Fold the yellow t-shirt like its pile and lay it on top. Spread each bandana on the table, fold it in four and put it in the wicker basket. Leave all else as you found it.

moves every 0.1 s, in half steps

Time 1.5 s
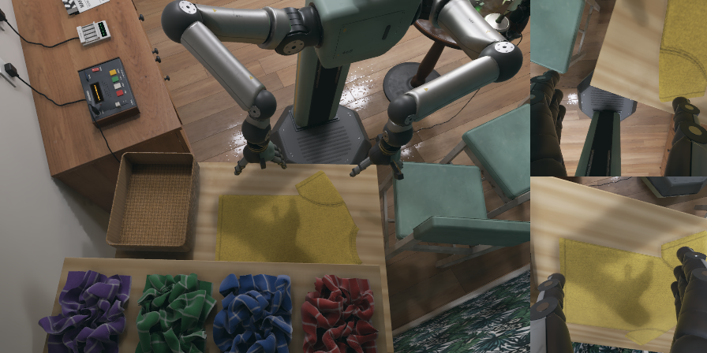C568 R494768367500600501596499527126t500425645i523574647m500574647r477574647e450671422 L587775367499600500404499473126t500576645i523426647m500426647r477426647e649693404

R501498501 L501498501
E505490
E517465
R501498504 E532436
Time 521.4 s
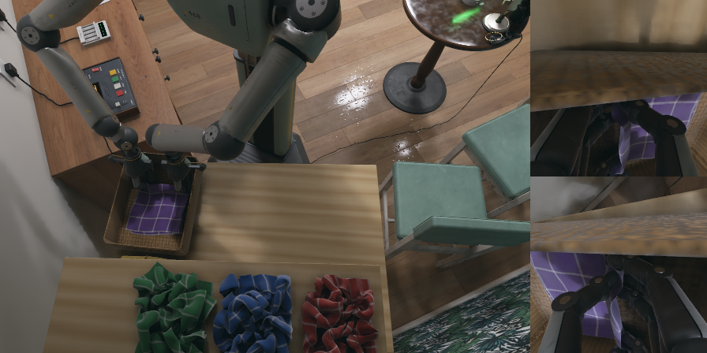C568 R388809369497596472511528595001t500492642i523497645m500511647r477501645e353684428 L423808365497596473489473404000t500509644i523505644m500492648r477500645e477695352

R501498502t500487502i500516502m500509500r500517502 L504498503502500499500t500511501i500484502m500490499r500483502
R502496504504500500500t500479502i500528502m500516500r500523501 L503496505504500500500t500519501i500472502m500482499r500474501
R503496505506500499500t500479502m500516500r500518501 L503494505506500499500t500520502i500477501m500482500
R503494505506500499500t500486501i500518500m500511500r500515500 L503494505506500499500t500514501i500482501m500487500r500485500
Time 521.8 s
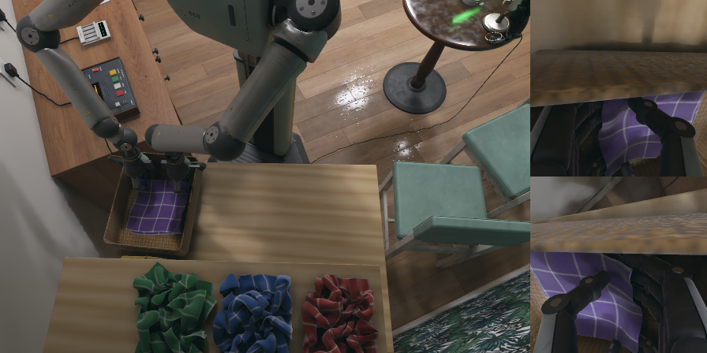C568 R388809370497597475511525596022t500481644i523514646m500520647r477517646e353683427 L423807365497597475489475404020t500519645i523487646m500481647r477483647e477695352

R503494505504500500500i500510500 L504494503506500499500i500489500
R503492505506500499500i500505500 L503494505507500501500
R503490505506500499500r500502500 L503492505
R503488505507500501500 L503490505504500500500
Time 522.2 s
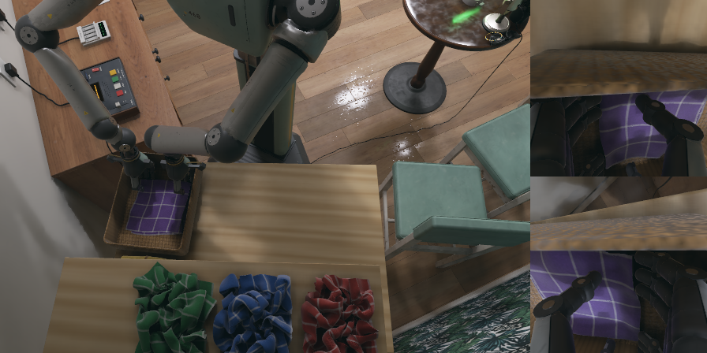C568 R388808371498598479512521597039t500471645i523527646m500528646r477528646e353682426 L423806366498598480489480403039t500529645i523473647m500472647r477473647e478694350

R503486505 L503486505506500499500
R504482503504500500500 L503482505
R502476504 L504476503503500501500
R504466503 L504468503503500501500
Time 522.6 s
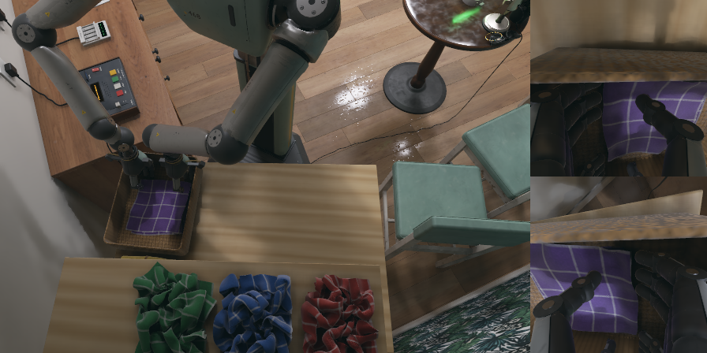C568 R388805371498599483512517598040t500470645i523528646m500528646r477528646e352680425 L423803368498598483488483402040t500530645i523472646m500472647r477472647e479692348

R502462504 L503462501502500499500
R504458503 L501458502497500499500
R503454501496500500500 L502454499494500501500
R503448496489500501500 L503448496491500500500
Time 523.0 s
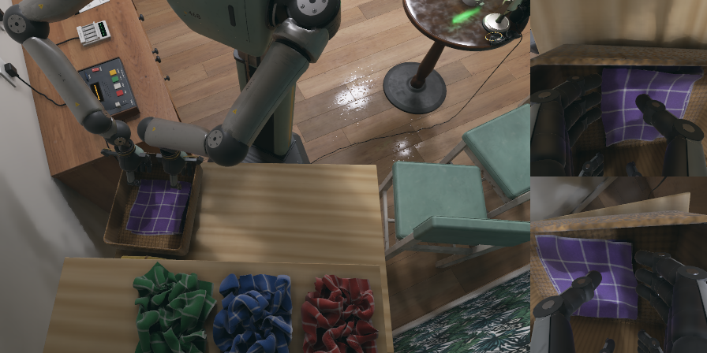C568 R388795372498598482512518598040t500470645i523528646m500528646r477528646e349675428 L423793367497598482488482402040t500530645i523472646m500472647r477472647e479688345

R501442493488500502500 L501442493489500501500e482456492
R502436490488500502500 L500436491488500502500e468432495
R503436489488500502500 L502436487487500500500e465424498
R502446490489500501500 L502446487488500499500e471432502
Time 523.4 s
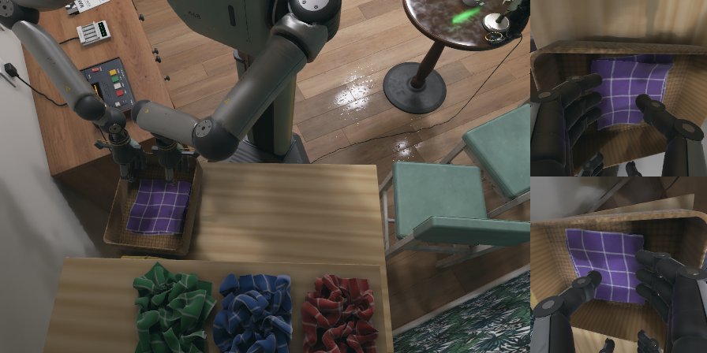C568 R388782369497596472511528595040t500470645i523528646m500528646r477528646e346668433 L423780365497596473488473405040t500530645i523472646m500472647r477472647e474675344

R502456490494500501500 L502456490491500500500e477442503
R502476495 L502476495e489470501
R502492499 Le495492503
hold
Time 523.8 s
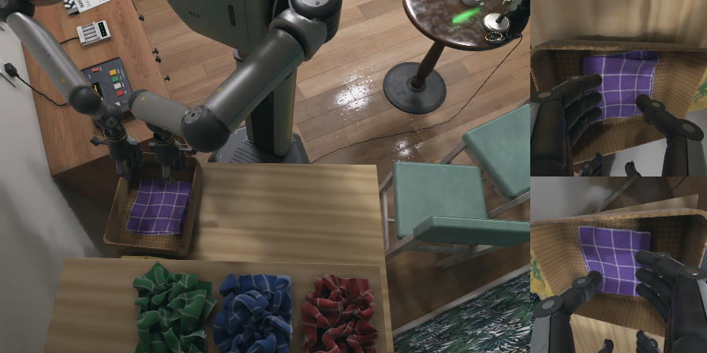C568 R388776368496595470511531595040t500470645i523528646m500528646r477528646e345666435 L423774364496595469488469406040t500530645i523472646m500472647r477472647e471667344

hold
hold
hold
L504498503
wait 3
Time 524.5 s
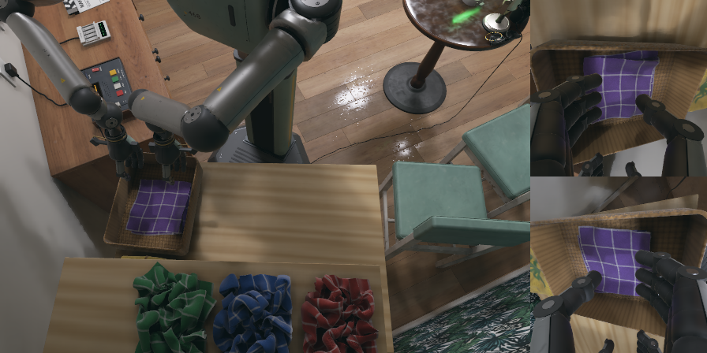C568 R387776368496595470511531595040t500470645i523528646m500528646r477528646e345666435 L423774364496595469488469406040t500530645i523472646m500472647r477472647e471667345

R504498503 B498499504
B494496517
R504498503 B488493535
L504498504 B482490550
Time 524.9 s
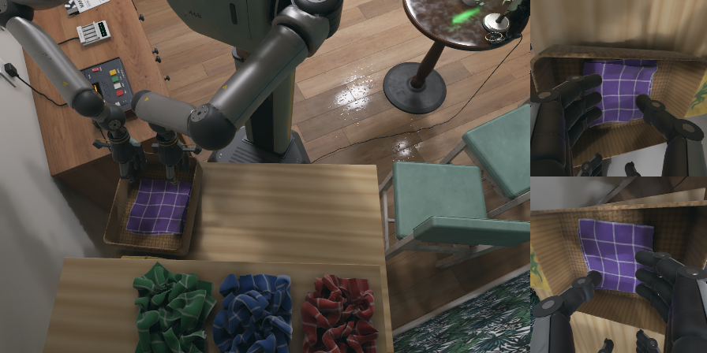C568 R392776366498595470506531595040t500470645i523528646m500528646r477528646e345666430 L427775363498595469494469405040t500530645i523472646m500472647r477472647e476667347

B479488559
B478487562
B480488557
B484490546
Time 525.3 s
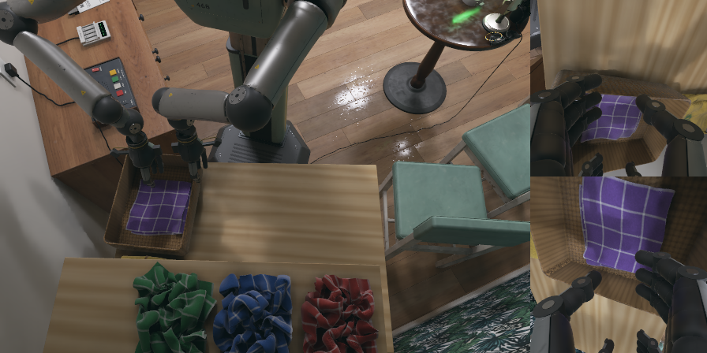C568 R409776362503595469489531595040t500470645i523528646m500528646r477528646e351666416 L444774366504595469511469406040t500530645i523472646m500472647r477472647e494667358

B489494531
L502500498 B496498514
hold
hold
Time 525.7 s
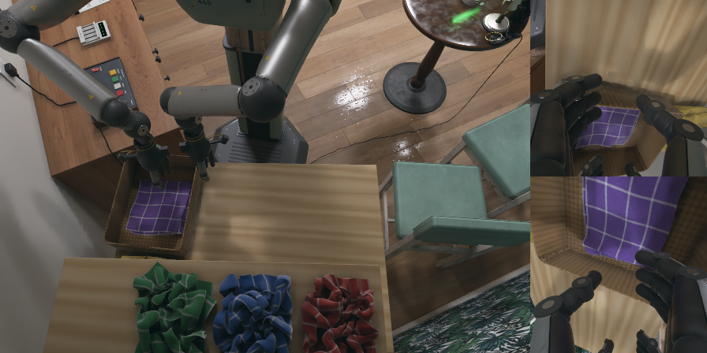C568 R414776360505595470484531594040t500470645i523528646m500528646r477528646e353666411 L449775366506595469516469406040t500530645i523472646m500472647r477472647e500667362

hold
hold
hold
R503488495496502501500t500496500i500504500m500504500r500504500 L507490493496502501500t500503500i500497500m500497500r500496500
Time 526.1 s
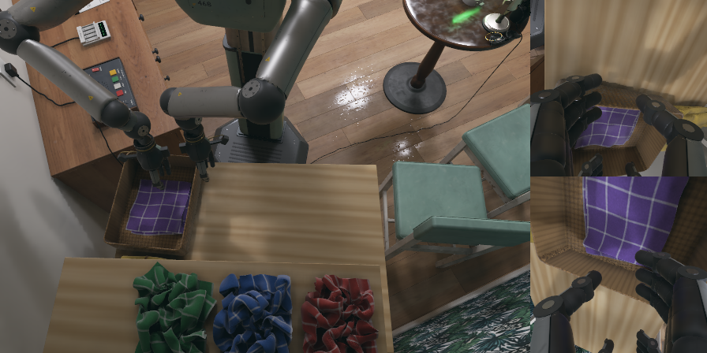C568 R414776360505595470484531594040t500470645i523528646m500528646r477528646e353666412 L449775366506595469516469406040t500530645i523472646m500472647r477472647e500667361

R505480483494502499500t500493500i500507500m500507500r500507500 L511482482494506501500t500506500i500493500m500493500r500493500
R507470472489502498500t500492500i500508500m500508500r500508500 L514472471490510500500t500508500i500492500m500492500r500492500
R509460465485504499500 L517464462486514501500
R512450459482506500500r500503500 L521454451482516502500m500497500
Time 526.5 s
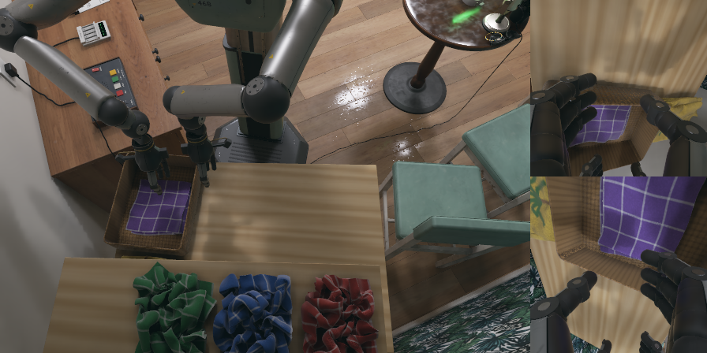C568 R414770354505593462486538591053t500464645i523535646m500535646r477535646e352664412 L451769360503592462509462408053t500536645i523465646m500465647r477465647e503662359

R513444451479508498500 L523446442480518500500
R514442446479508498500 L523444440480520500500
R516442446477508498500 L522446438480520500500
R518444445477508496500 L524448436478520500500
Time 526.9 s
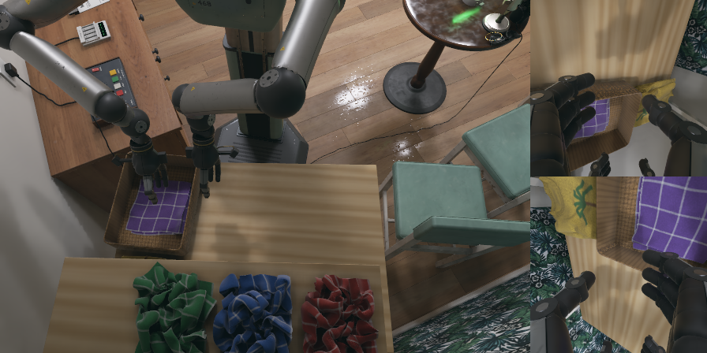C568 R417758342503585448492552585056t500462645i523536646m500536646r477536646e353661411 L455757346496586448496448414055t500538645i523464646m500464647r477464647e510652356

R517444444477506496500e508486488 L522446436478520500500
R517446443477506498500 L520446439478520502500e545456491
R519446443477508498500 L520448437478518502500e550454494
R522448445479506496500 L518450437481508508500
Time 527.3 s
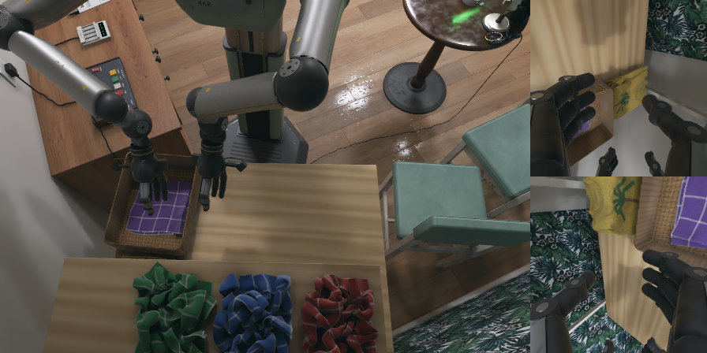C568 R420746328502575434498566575056t500462645i523536646m500536646r477536646e355659408 L459745331486576436485435426056t500538645i523464646m500464647r477464647e520642354

R521450443480504492500 L518448435482498514500
R523450440480502492500 L516448436483492518500
R525452442480502492500 L513450434482488520500
R527452442478502492500 L513450432482488520500
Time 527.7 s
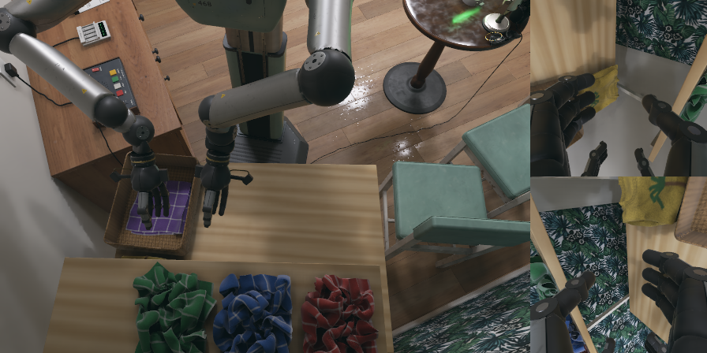C568 R425735314504564423504576564056t500462645i523536646m500536646r477536646e357658405 L462734315481564426497424435056t500538645i523464646m500464647r477464647e531637353

R527456443480502492500 L512454436483488518500e527484503
R524460448482502493500 L511458443485490517500
R520466457484502493500 L509464453487492515500
R518474470489500494500 L507472464490494510500
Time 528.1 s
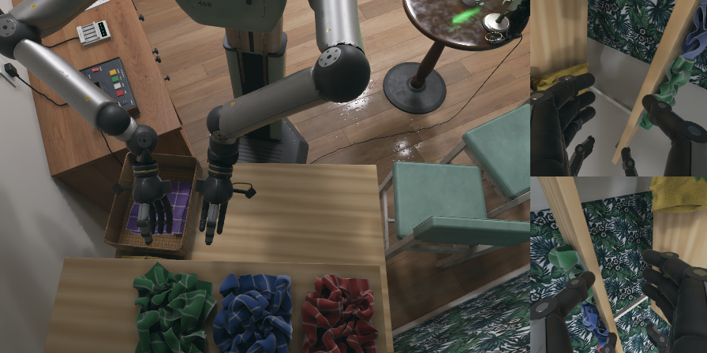C568 R430727302506553416509584554056t500462645i523536646m500536646r477536646e361659401 L464725302480553418512418444056t500538645i523464646m500464647r477464647e536635353

R512482479491500498500 L504480477493496507500e516506499
R506490491 L502488491e512508498
L502496500e506506499
Le498504498
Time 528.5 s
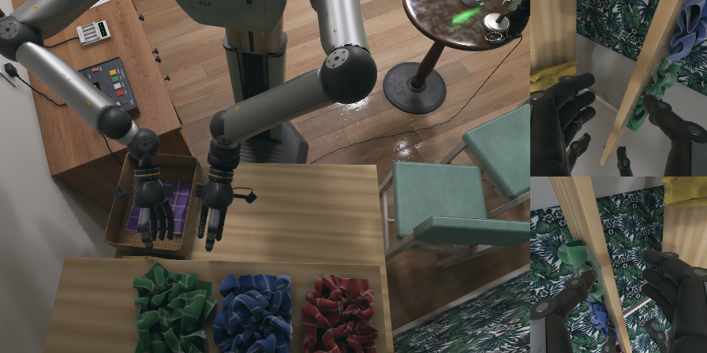C568 R431724299506550414510586550056t500462645i523536646m500536646r477536646e362659400 L464722298480550416516417447056t500538645i523464646m500464647r477464647e539635353

R501498504
L500498502
R502500498 L503498495
R503502493 L505498485
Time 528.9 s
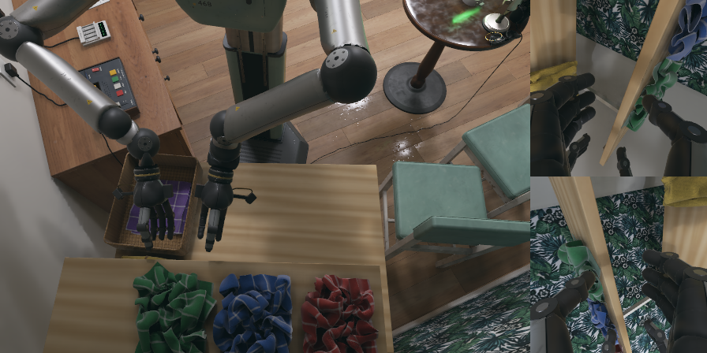C568 R431725299506550414510586550056t500462645i523536646m500536646r477536646e362659400 L464722298480550416516417447056t500538645i523464646m500464647r477464647e539635353

R506504489 L507500472e512510498
R505504485 L505500466e522520498
R505504483 L507502462e513520495
R505502483 L504500460e510514498
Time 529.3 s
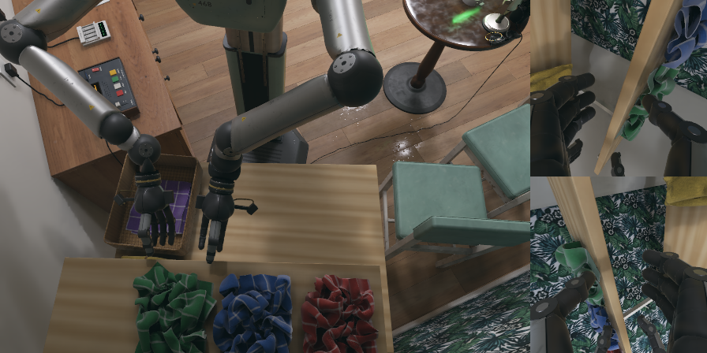C568 R432726296506550414510586551056t500462645i523536646m500536646r477536646e364660398 L465723291480550416516417447056t500538645i523464646m500464647r477464647e542638353

R502502481 L502500461e512520498
R502502481 L502500461e503520495
R502500481e516500487 L500500461
R500500482e516496487 L499500464
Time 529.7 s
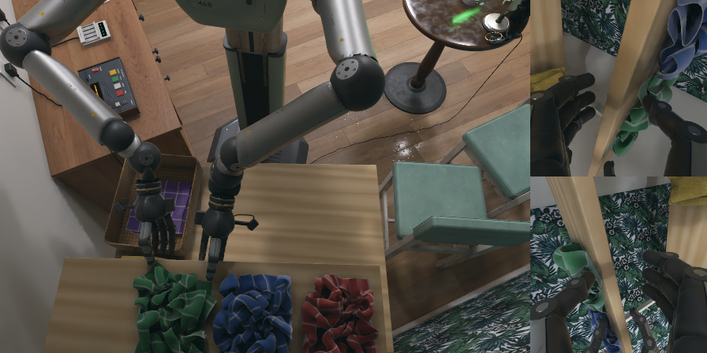C568 R432727290506550414510586551056t500462645i523536646m500536646r477536646e367660396 L466723280480550416516417447056t500538645i523464646m500464647r477464647e544641352

R501500484 L498502472
R502502487 L500504480
R502502491 L501506485
R503504495 L500508490e500522498
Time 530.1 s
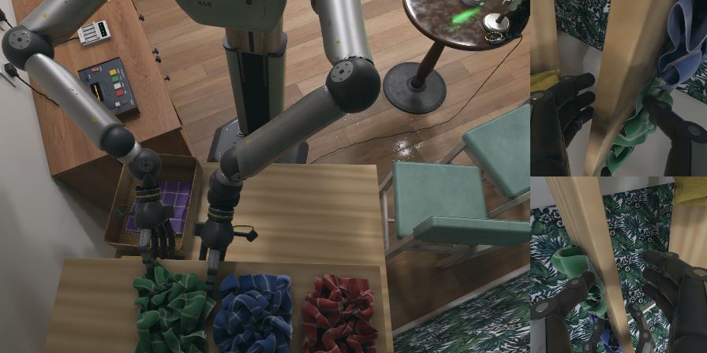C568 R432728287506550414510586551056t500462645i523536646m500536646r477536646e369660394 L465725275480550416516417447056t500538645i523464646m500464647r477464647e542642352

R502504500 L499506496e505528497
R500504500 L502506500e504522497
R500502500 L502504500
R502502502
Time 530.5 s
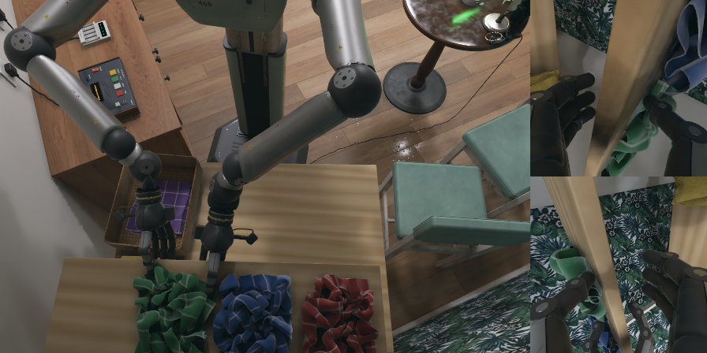C568 R432729286506550414510586550056t500462645i523536646m500536646r477536646e370660394 L465726273480550416516417447057t500539645i523464646m500464647r477464647e543645352

Lt500499499
R500500502t500501500 L500502502t500498499
hold
Rt500502500 Lt500497500
L501500504t500496500
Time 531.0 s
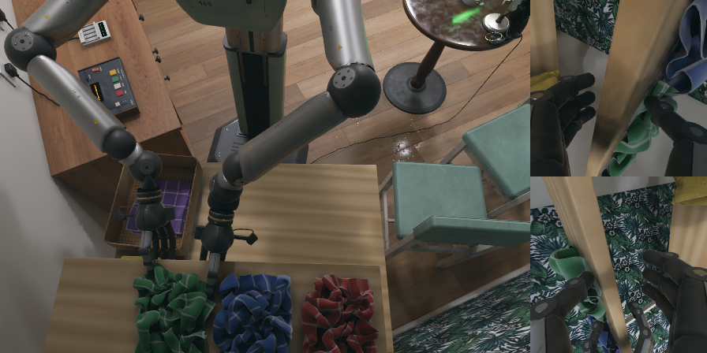C568 R433729286506550414510586550057t500461645i523536646m500536646r477536646e370661394 L465726273480550416516417447058t500540645i523464646m500464647r477464647e543646352

R501500504 L502500508
R501500506 L501500514t500495500
R502500508t500503500 L500500522
R500498510 L502500528t500494500
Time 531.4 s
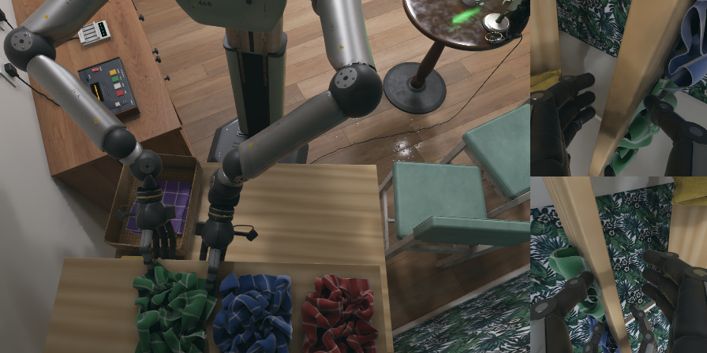C568 R433729287506550414510586550058t500461645i523536646m500536646r477536646e369661394 L465726276479550416516417447058t500540645i523464646m500464647r477464647e544646352

R500498512 L502500530
R500500512t500504499 L502500530t500494500
R502500512 L502502530t500494499
R500500510t500504499 L502502532t500494499
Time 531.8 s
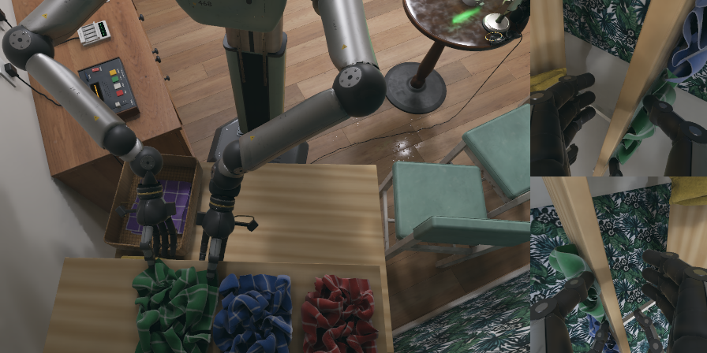C568 R433729289507550414510586550057t500461645i523536646m500536646r477536646e368661395 L465726282479549416516417447057t500539645i523464646m500464647r477464647e546645352

R500500510t500504500 L500502533
R500500512t500504500 L500502531t500493499
R500500512 L500502531
R500500510 L502502530
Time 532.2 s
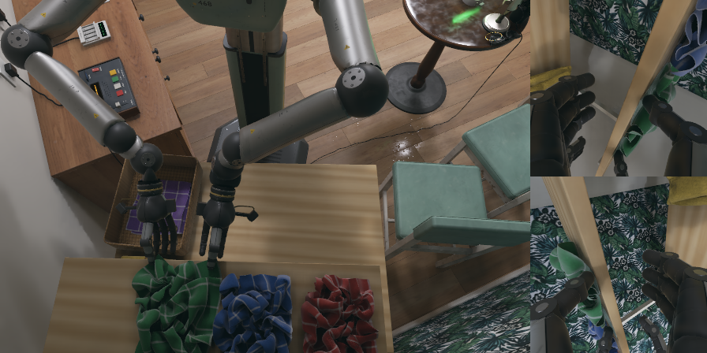C568 R433729291506550414510586550057t500462645i523536646m500536646r477536646e367661396 L465726288479549416516417447056t500538645i523464646m500464647r477464647e547646352

R502500508t500505500 L501502524
R502500508 L502504518
Lt500493500
R500502502
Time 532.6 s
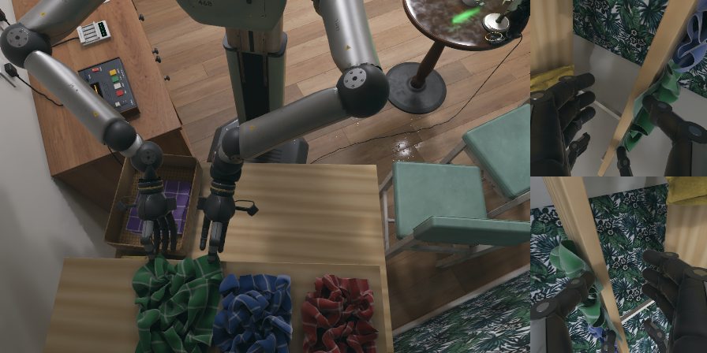C568 R433729292506550414510586550056t500462645i523536646m500536646r477536646e367660396 L465726291479549416516416447056t500538645i523464646m500464647r477464647e547647352

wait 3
Rt500504499
Lt500495499
Lt500496499
hold
Lt500496500
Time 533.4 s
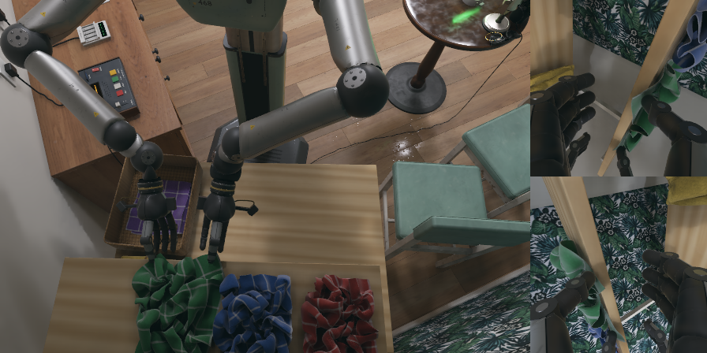C568 R433729292506550413510586550056t500463645i523536646m500536646r477536646e367661396 L465726291480549415516416447054t500537645i523464646m500464647r477464647e547647352

L502502502t500496500
Rt500503500
Lt500496500
R500502502500500500500
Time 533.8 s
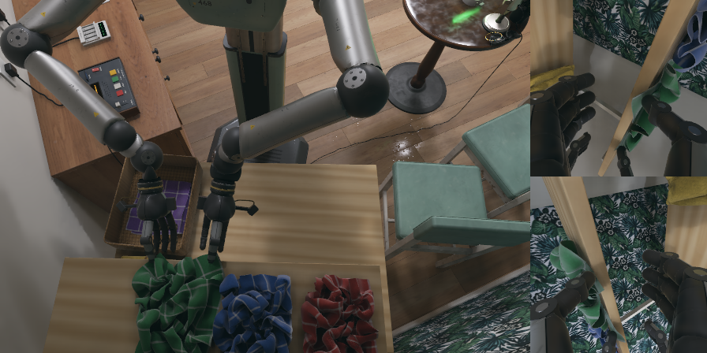C568 R433729292506550413510586550056t500463645i523536646m500536646r477536646e367661396 L465726292479549415516416447055t500537645i523464646m500464647r477464647e547647352

hold
Lt500497500
hold
hold
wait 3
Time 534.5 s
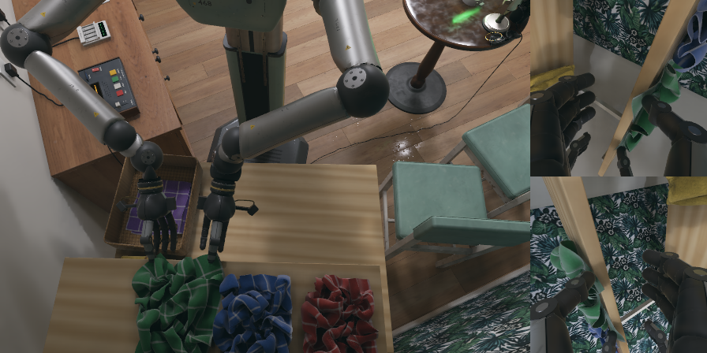C568 R433729292507549413511586550056t500462645i523536646m500536646r477536646e367661396 L465726292479549416516416447055t500537645i523464646m500464647r477464647e547647352

Lt500497500
hold
hold
hold
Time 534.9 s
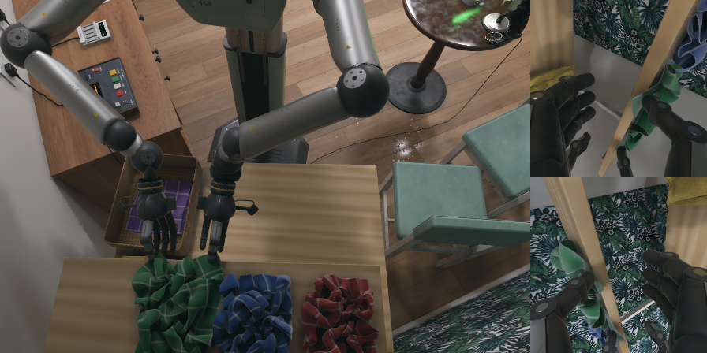C568 R433729292507549413511586550056t500462645i523536646m500536646r477536646e367661396 L465726292479549416516416447055t500537645i523464646m500464647r477464647e547647352

hold
Lt500498500
Rt500503500
hold
R502500500i500498500m500498500r500498500 Lt500497500i500502500m500502500r500502500
R504496501t500505500i500495500m500495500r500495500 L508498498t500494500i500505500m500505500r500505500
R506490501 L512494498t500498500
R505486497t500505500i500495500m500495500r500495500 L511490496t500500499i500505500m500505500r500505500
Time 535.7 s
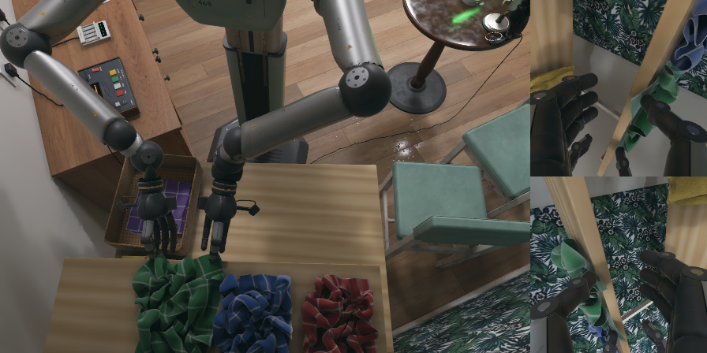C568 R433728292507550413510586550049t500466645i523532647m500532646r477532646e367660396 L467726291480550416516417447050t500536645i523468647m500468647r477468647e548646352

R503486493t500505500i500495500m500495500r500495500 L507488493t500501500i500505500m500505500r500505500
R500486492t500505500i500495500m500495500r500495500 L504486491i500505500m500505500r500505500e496486501
R500484492t500505500i500495500m500495500r500495500 L502484491i500505500m500505500r500505500e498488502
R500484490t500505500i500495500m500495500r500495500 L502484489i500505500m500505500r500505500e500494500
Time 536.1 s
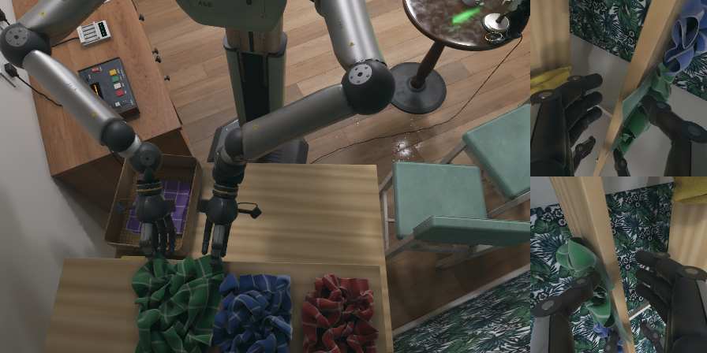C568 R433725290506550413510586550039t500470645i523527647m500527646r477527646e367659395 L467723288479550416516417447045t500537645i523474646m500474647r477473647e549644353

R502486487t500505500i500495500m500495500r500495500 L504486487i500505500m500505500r500505500e500496500
R502488489t500505500i500495500m500495500r500495500 L504486491i500505500m500505500r500505500e498494498
R501486496t500505500i500495500m500495500r500495500 L503486495i500505500m500505500r500505500
R500486502t500505500i500495500m500495500r500495500 L504488499i500505500m500505500r500505500
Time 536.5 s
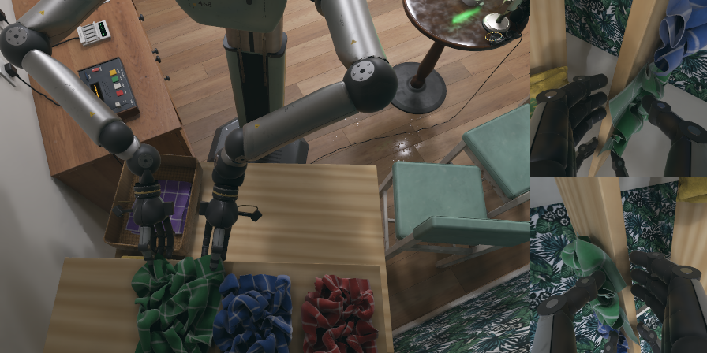C568 R433723287507550414510586550028t500476645i523521647m500521646r477521646e368658395 L468721286479550416516417447040t500537645i523479646m500479647r477479647e550642353

R499488504t500505500i500495500m500495500r500495500 L503488505i500505500m500505500r500505500
R499488506t500505500i500495500m500495500r500495500 L502488508i500505500m500505500r500505500
R501490506t500505500i500495500m500495500r500495500 L501490506i500505500m500505500r500505500
R501496506t500505500i500501500m500495500r500495500 Li500505500m500505500r500505500
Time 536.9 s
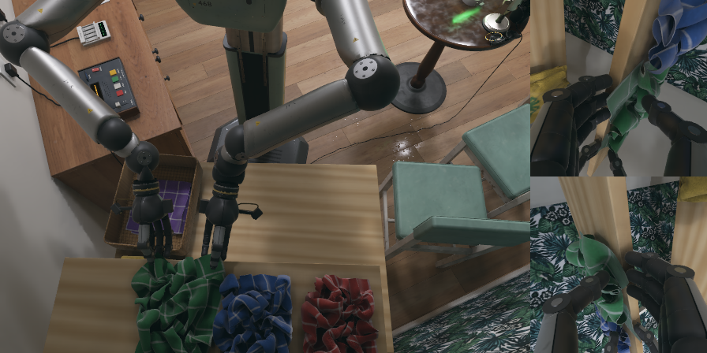C568 R433721288507550413511586550017t500481645i523515647m500516646r477515647e367657395 L468719287479550416516417447034t500537645i523485647m500485647r477485647e551642353

Rt500505500m500495500r500495500 L499498506i500505500m500505500r500505500
R501502506t500505500m500495500r500495500 L499502506i500505500m500505500r500505500
R503504505t500505500m500495500r500495500 L499504506i500505500m500505500r500505500
R503504505t500505500m500495500r500495500 L499504506i500505500m500505500r500505500
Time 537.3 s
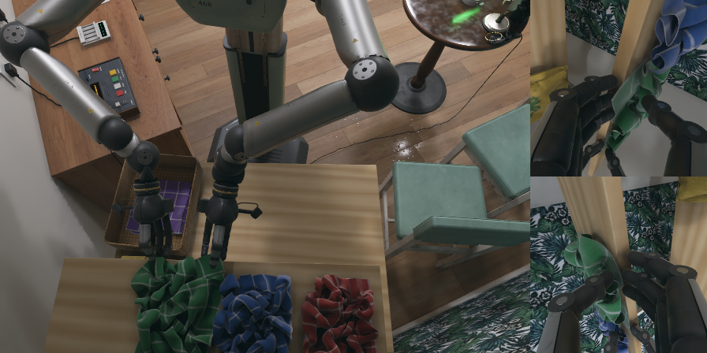C568 R433722289506550414510586550006t500486645i523518647m500510647r477510647e367658395 L468720288479550416516417447029t500537645i523490647m500490647r477490647e551642353

R501502506t500505500m500495500r500495500 L499502506i500505500m500505500r500505500
R501500504t500505500m500495500r500495500 Li500505500m500505500r500505500
Rt500505500m500495500r500495500 Li500505500m500506500r500505500
Rt500505500m500494500r500495500 Li500505500m500506500r500506500
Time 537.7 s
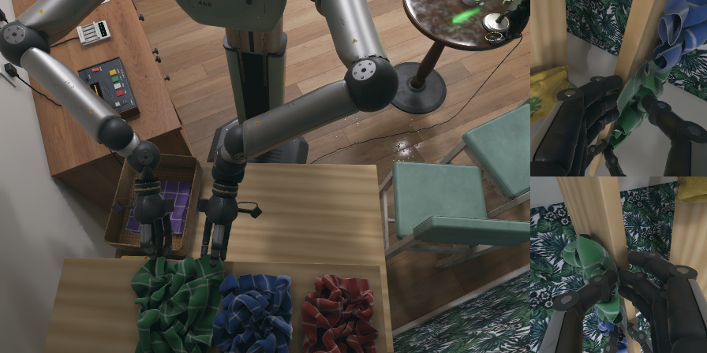C568 R433722289506550414510586550000t500490646i523519647m500507647r477504647e367658395 L468720288479550416516417447023t500537645i523496647m500496647r477496647e550642353

Rt500506500r500495500 Lt500499500i500501500m500501500r500501500
Rt500505499m500496499 Lt500495500i500502499m500502499r500502499
Rt500507497i500497499m500494497r500497499 Lt500492499i500503498m500502498r500502498
Rt500511495i500494499m500491496r500496498 Lt500493499
